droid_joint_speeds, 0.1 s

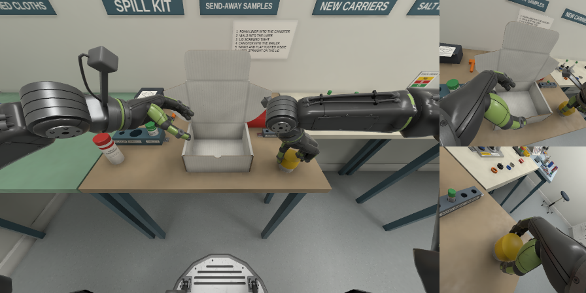R joints 109 40 -109 117 83 -111 150, 422 -236 872, 0 0 -100, 21 -98 0, 61, tips 15 8 125, 24 85 126, 6 83 125, -10 43 56, -22 41 51. L joints 83 63 -59 136 72 -60 101, 409 84 1021, 6 -76 -64, -100 -8 0, 70, tips 15 -4 124, 24 -89 125, 7 -89 125, -10 -40 66, -22 -39 60. Torso joints 288. Base. Head 0 46. Camera 103 1 1258, 69 0 -72, 0 -100 0

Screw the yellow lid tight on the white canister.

[0.12, 0.59, -0.03, 0.67, -0.87, 0.68, -1.64, 0.24, 0.002, 0.022, 0.001, 0.000, -0.017, 0.002, 0.010, -0.019, 0.001, 0.000, 0.007, 0.025, 0.009, -0.023, 0.014, 0.00, 0.00, 0.00, -0.01, 0.00, 0.00, -0.01, 0.27, 0.000, 0.000, 0.000, 0.000, 0.000, 0.000, 0.000, 0.000, 0.000, 0.000, 0.000, 0.000, 0.000, 0.000, 0.000, 0.000, 0.000, 0.000, 0.00, 0.00, 0.00]
